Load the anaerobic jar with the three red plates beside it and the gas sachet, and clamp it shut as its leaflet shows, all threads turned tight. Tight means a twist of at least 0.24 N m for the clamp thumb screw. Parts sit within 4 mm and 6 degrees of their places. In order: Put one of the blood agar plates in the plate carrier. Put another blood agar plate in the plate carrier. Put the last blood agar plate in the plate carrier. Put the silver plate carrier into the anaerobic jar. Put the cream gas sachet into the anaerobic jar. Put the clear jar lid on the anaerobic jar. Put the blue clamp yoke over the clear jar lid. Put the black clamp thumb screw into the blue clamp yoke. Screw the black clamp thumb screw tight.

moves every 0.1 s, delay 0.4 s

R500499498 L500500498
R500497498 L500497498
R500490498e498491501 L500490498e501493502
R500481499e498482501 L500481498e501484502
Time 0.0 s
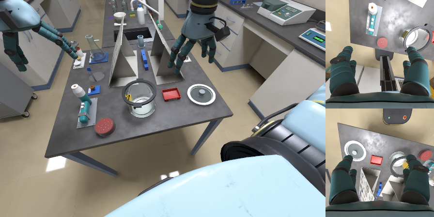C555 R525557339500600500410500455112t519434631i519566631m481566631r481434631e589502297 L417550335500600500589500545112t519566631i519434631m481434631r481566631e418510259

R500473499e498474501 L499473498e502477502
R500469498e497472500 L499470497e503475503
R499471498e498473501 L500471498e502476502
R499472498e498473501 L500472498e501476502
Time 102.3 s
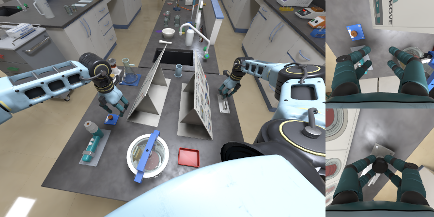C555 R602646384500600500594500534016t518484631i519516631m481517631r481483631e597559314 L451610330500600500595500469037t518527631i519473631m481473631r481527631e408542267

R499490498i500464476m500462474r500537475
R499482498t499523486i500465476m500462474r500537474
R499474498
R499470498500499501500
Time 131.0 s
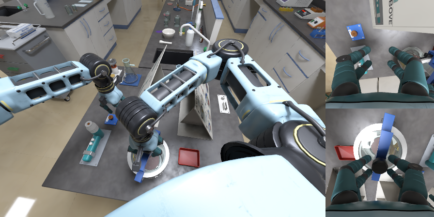C555 R488609286500600500400500500035t518475631i519526631m481525631r481474631e548551332 L452611330500600500595500469037t518527631i519473631m481473631r481527631e409543268

R501499499
hold
hold
R500499499501502500500t500507500i500494500m500494500r500507500
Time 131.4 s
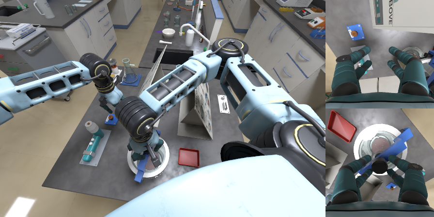C555 R488609286500600500415500447035t518475631i519526631m481525631r481474631e548550332 L452611330500600500595500469037t518527631i519473631m481473631r481527631e409543268

R500499499501504500500t500504499i500496499m500496499r500505499
R500499498501506500500t500513496i500482494m500481494r500519494
R500499498501507500500t500505500i500496500m500495500r500505500
R500500499500508500500i500498501m500498501r500503501
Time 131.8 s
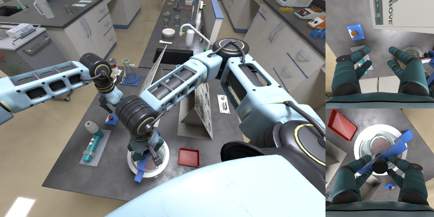C555 R488609286500600499416500446034t518475631i519525631m481525631r481474631e548551332 L451611330500600500595500469037t518527631i519473631m481473631r481527631e409543268

R500500499500510500500t500504499i500493498m500493498r500507498
R500502499500520501500t500515492i500476489m500476488r500523488e501498500
R500503499500532501500t500524486i500464477m500464476r500535477
R500503499500547500500t500523487m500466477r500535476
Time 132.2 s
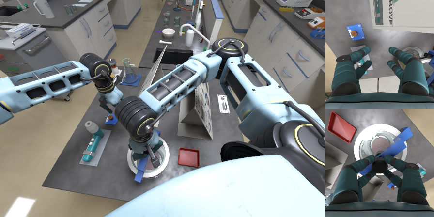C555 R488609286501600501412501452017t518483630i519517630m481516630r481484630e548550332 L452611330500600500595500469037t518527631i519473631m481473631r481527631e409543268

R500504499500560500500m500467478r500533477
R500503499500568500500t499520489m500468479r500533478
R500503499500571500500
R499503499500572500500
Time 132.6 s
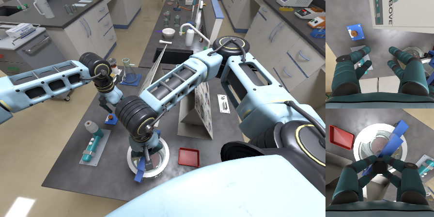C555 R488609286500600500402500478010t519487628i519513629m481512628r481488629e548549332 L451610330500600500595500469037t518527631i519473631m481473631r481527631e409542268

R499503499500572501500
R499503499500572501500
R500503499500572501500
R499503499500572500500
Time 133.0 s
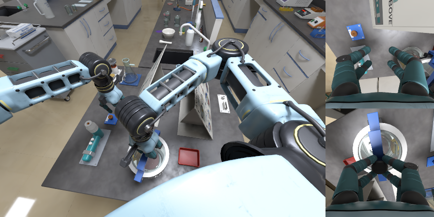C555 R488609286500600500412500547009t519487628i519513628m481512628r481488628e548551332 L451610330500600500595500469037t518527631i519473631m481473631r481527631e409542268

R499503499501572500500
R499503499501572500500
R499503499501572501500
R499503500500572501500
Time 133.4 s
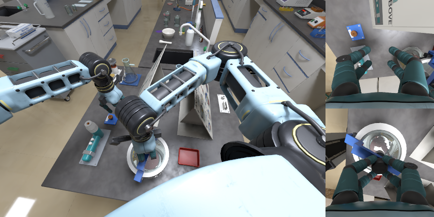C555 R487609286500600500490500600009t519487628i519513628m481512628r481488628e548552332 L451610330500600500595500469037t518527631i519473631m481473631r481527631e409542268

R499503500500572501500e503505500
R499503500500572500500
R499503500501572500500
R499503500501572500500
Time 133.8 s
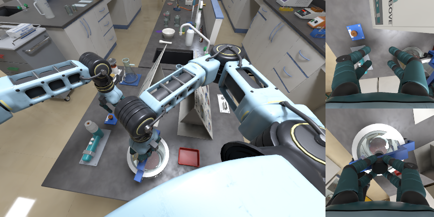C555 R487609286500600501570499571009t519487628i519513628m481512628r481488628e548554332 L451610330500600500595500469037t518527631i519473631m481473631r481527631e409542268

R500503500501572501500
R500503500501572501500
R500503500500572500500
R500503499500572500500
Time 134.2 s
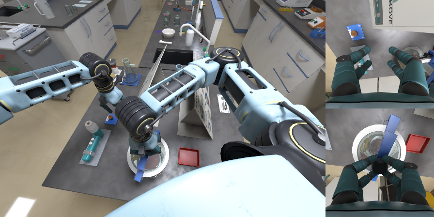C555 R487609286500600500600500492009t519487628i519513628m481512628r481488628e548556332 L451610331500600500595500469037t518527631i519473631m481473631r481527631e409543268

R500503500500572500500e500506499
R501503499501572500500
R501503499501571500500
R500503499500564500500
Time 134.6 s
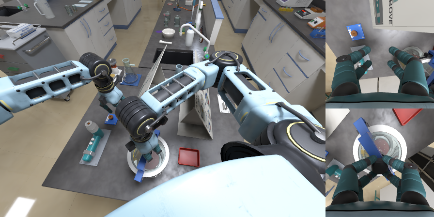C555 R487609287500600500557500418009t519487628i519513628m481512628r481488628e548559332 L451610330500600500595500469037t518527631i519473631m481473631r481527631e409543268

R500502500500553500500
R500502500500534500500
hold
hold
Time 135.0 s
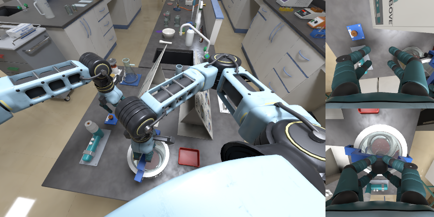C555 R488609286500600501475501403009t519487628i519513628m481512628r481488628e548561331 L451610330500600500595500469037t518527631i519473631m481473631r481527631e409543268

hold
R501502499
Rt499515493i501474485m501475486r501526485
R501500499500498500500t500505498i500490496m500491496r500509496
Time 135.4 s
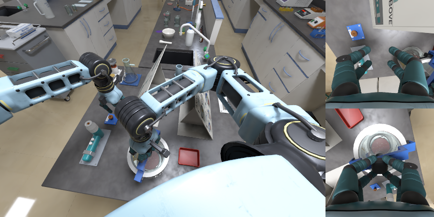C555 R487609286500600500440500420009t519487628i519513628m481512628r481488628e548562331 L451610330500600500595500469037t518527631i519473631m481473631r481527631e409542268

R502499499500495500500t500499500i500501500m500501500r500499500
R502499499500489500500t500497500i500503500m500503500r500497500
R501500499500482500500t500496500i500504500m500504500r500496500
R501500499500465500500t499492501i500507501m500509501r500491501
R500500499500448500500t499490502i500509502m500512502r500489502
R500500499500436500500t499493502i500509502m500511502r500493502
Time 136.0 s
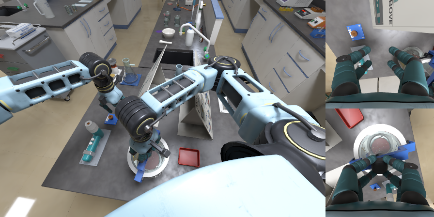C555 R488609286500600500441500419013t519486629i519514629m481513629r481486629e548562331 L451610330500600500595500469037t518527631i519473631m481473631r481527631e409542268

R500499499500432500500t500497501i500504501m500505501
R500499499500431500500t500500501m500501501
R500499499500431500500e500491501
R501500498500431500500
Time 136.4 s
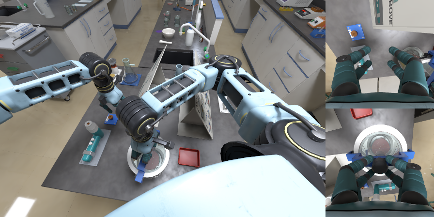C555 R488609286500600500466500406024t519480629i519520629m481519629r481480629e549561331 L452610330500600500595500469037t518527631i519473631m481473631r481527631e409542268

R501500498501432500500
R500500499500432500500
R500500499500431500500
R500500499500431500500
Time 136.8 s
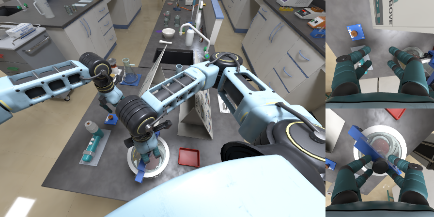C555 R488609286500600500555500417034t518475631i519526631m481526631r481475631e549559331 L451610330500600500595500469037t518527631i519473631m481473631r481527631e409542268

R501499499500431501500
R500499499500431501500
R500499499500431500500
R500500499501431500500
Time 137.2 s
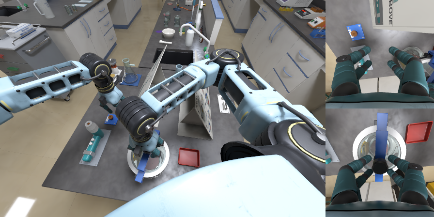C555 R488609286500600500599500486034t518475631i519526631m481525631r481475631e549557332 L451610330500600500595500469037t518527631i519473631m481473631r481527631e409543268

R500500499501431500500
R500500499500431500500
R501500499500431500500
R501500499500431500500
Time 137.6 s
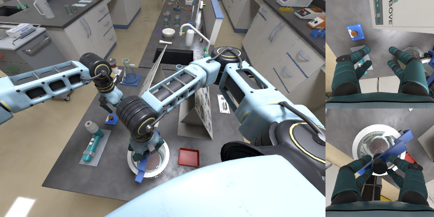C555 R488609286500600500576500565034t518475631i519526631m481525631r481475631e549556332 L452610330500600500595500469037t518527631i519473631m481473631r481527631e409543268

R501499498500431500500
R500499498500432500500
R500499499500432500500e500493500
R500500499500431500500
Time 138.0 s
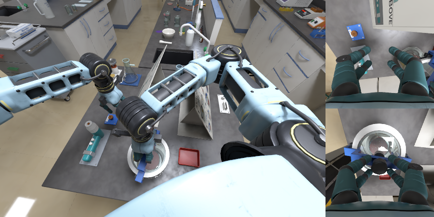C555 R488609286500600500502500600034t518475631i519526631m481525631r481475631e549554332 L452610330500600500595500469037t518527631i519473631m481473631r481527631e409543268

R500500499500431499500
R500500499500431500500
R500499499500433500500
R500499499500439500500
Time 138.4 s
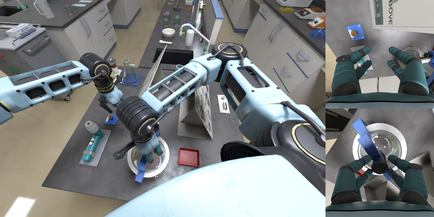C555 R488609286500600500434500576034t518475631i519526631m481525631r481475631e549553332 L451610330500600500595500469037t518527631i519473631m481473631r481527631e409543268

R500500499501450500500
R500500499501468500500
hold
R500500499500495500500
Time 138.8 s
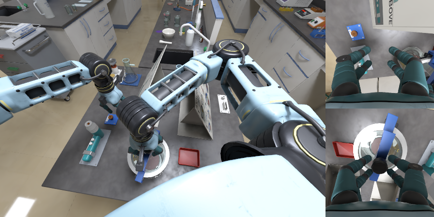C555 R488609286500600500400500491034t518475631i519526631m481525631r481475631e549551332 L452610330500600500595500469037t518527631i519473631m481473631r481527631e409543268

hold
hold
hold
R501498498500503499500t500506500i500495500m500494500r500506500
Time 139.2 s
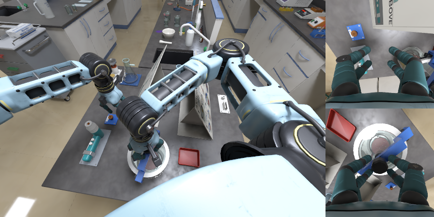C555 R488609286500600500415500447034t518475631i519526631m481525631r481475631e549551332 L451610330500600500595500469037t518527631i519473631m481473631r481527631e409543268

R501497497500505499500t500511500i500489500m500489500r500511500
R500498497500506499500t500501500i500497501m500497500r500503500
R500499498500507500500t500508497i500488497m500487496r500513496
R500500499500508500500t500504500i500496500m500495500r500504500
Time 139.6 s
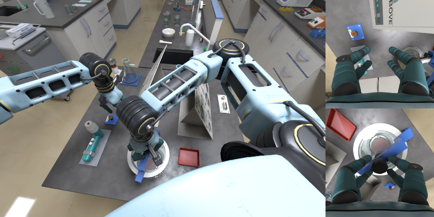C555 R488609286500600500415500447034t518475631i519525631m481525631r481475631e549551332 L451610330500600500595500469037t518527631i519473631m481473631r481527631e409543268

R500501499500510500500t500509497i500487495m500487495r500513495
R500501499501519500500t500518492i500474486m500474486r500527486
R500503498501531500500t500520490i500470483m500470483r500530483
R500503499501547500500t500515493i500475487m500475487r500525487
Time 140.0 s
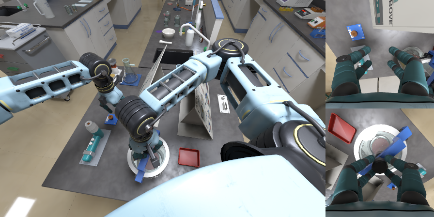C555 R488609286500600500412500453017t518484630i519516630m481516630r481484630e548551332 L452610330500600500595500469037t518527631i519473631m481473631r481527631e409543268

R500504499500560501500t500516492i500473486m500474485r500527485
R500504499500569501500t499519490i500469482m500470482r500531481e502504500
R500504500500572501500t499522488i500466478m500467478r500534477e502502500
R500504500500572500500t499522488i500464477m500466477r500535476e501504500
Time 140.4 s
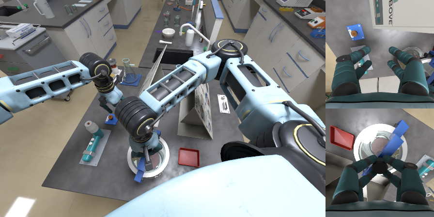C555 R488609286501600500402501479010t519487629i519514629m481513629r481487630e548551332 L451610330500600500595500469037t518527631i519473631m481473631r481527631e409543268

R500503500500572500500i500465476
R500503500500572500500
R501503500500572500500
R501503500501572500500
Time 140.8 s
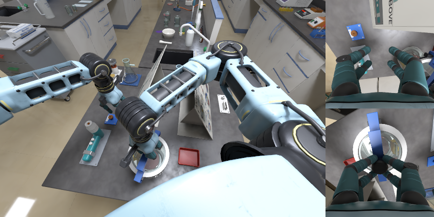C555 R487609286500600500418500557009t519488629i519513629m481512629r481488629e548552332 L451610330500600500595500469037t518527631i519473631m481473631r481527631e409543268

R501503500501572500500
R500503499501572500500
R500503499500572500500
R500503500500572501500
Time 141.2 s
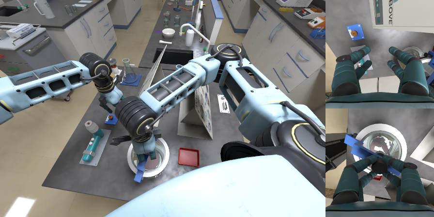C555 R487609286500600500480500598009t520488629i519513629m481512629r481488629e548554332 L451610330500600500595500469037t518527631i519473631m481473631r481527631e409543268

R500504500500572501500
R501504500501572500500e500504499
R501504500501572500500
R500504500500572500500
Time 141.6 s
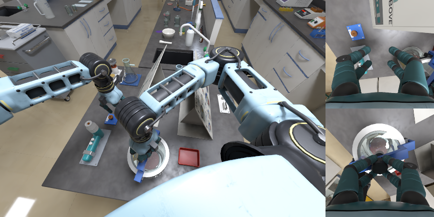C555 R487609286501600500571500571009t520488629i519513629m481512629r481488629e548556332 L451610330500600500595500469037t518527631i519473631m481473631r481527631e409543268

R501504500500572500500i501466477m501466477r501534476
R501504500500572500500
R501504500500570500500
R500500499500478500500
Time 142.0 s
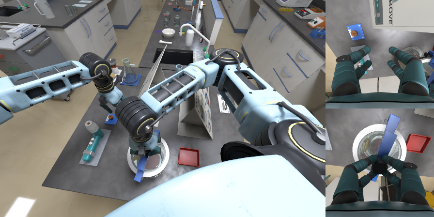C555 R487609286500600500600500502009t520488629i519513629m481512629r481488629e548557332 L451610331500600500595500469037t518527631i519473631m481473631r481527631e409543268

hold
hold
Ri501465477m501469479r501535476
hold
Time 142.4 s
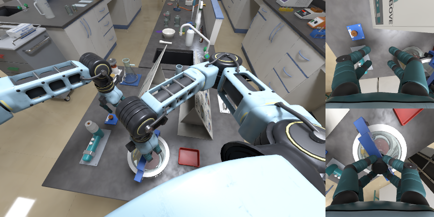C555 R488609286500600500563500422009t519487629i519513629m481512629r481488629e549560331 L451610330500600500595500469037t518527631i519473631m481473631r481527631e409543268

R501502499500500500500
R501505499501502500500
R500507499501505500500
R500508499500509500500t497521488i501465477m501469479r501534476
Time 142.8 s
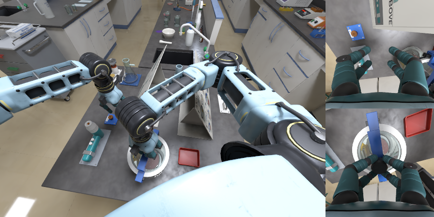C555 R487609286500600500590500457008t521489628i519513629m481510628r481488629e548559331 L451610330500600500595500469037t518527631i519473631m481473631r481527631e409543268

R500509499500513500500t498522488i500466477m500468478
R500509499500516500500
R500508499500519500500
R500508499500520500500
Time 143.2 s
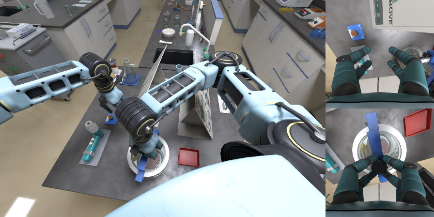C555 R487610286500600501589500454008t521488628i519513629m481510628r481489629e548559332 L451610330500600500595500469037t518527631i519473631m481473631r481527631e409543268

R500508499500518500500
R501508499500514500500
R501508499499511500500
R500500499500497500500
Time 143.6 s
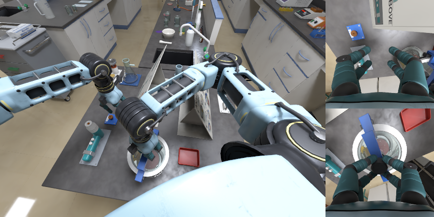C555 R487610286500600501579501439009t520488629i519512629m481510629r481489629e548560332 L451610331500600500595500469037t518527631i519473631m481473631r481527631e409543268

hold
hold
hold
hold
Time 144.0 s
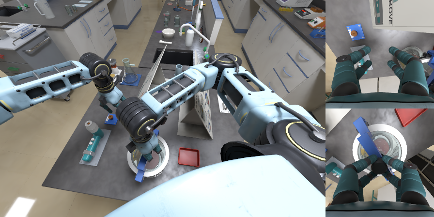C555 R487610286499600500569501428009t520488629i519512628m481510629r481489629e548560332 L451610331500600500595500469037t518527631i519473631m481473631r481527631e409543268

R500504499500503500500
R500507499499505499500
R500510499499508499500
R500513499500509500500
R500514499500507500500
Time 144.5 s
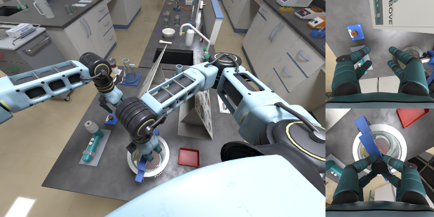C555 R487609286499600501573501432008t520488629i519513629m481510628r481489629e548560331 L451610330500600500595500469037t518527631i519473631m481473631r481527631e409542268

R499500500500500500500
hold
hold
hold
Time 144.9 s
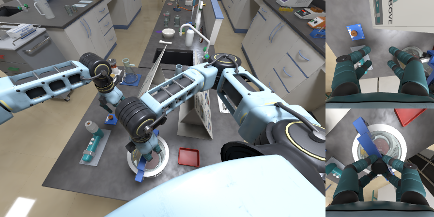C555 R487610286500600500569500427008t520488628i519512628m481510628r481489629e548561332 L451610330500600500595500469037t518527631i519473631m481473631r481527631e409543268

hold
hold
R500504499500503500500
R500507499500505500500
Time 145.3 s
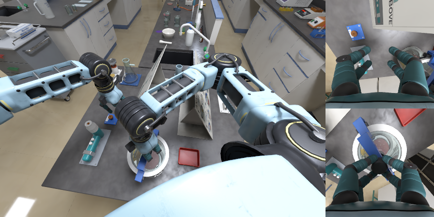C555 R487609286500600500569500428008t520488628i519513629m481510628r481489629e548560331 L451610330500600500595500468037t518527631i519473631m481473631r481527631e409543268

R500510500500508500500
R500513500500509500500
R500514500500508500500
hold
